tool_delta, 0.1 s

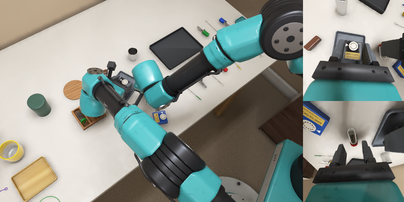R 38 817 441, 8 97 22, -93 -1 36, 44. L -67 824 481, 44 55 71, 86 -2 -51, 50. Camera 872, 5 90 44, 100 -5 0

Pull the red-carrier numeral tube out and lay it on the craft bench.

R499500490500500500500 L496494514500501500490
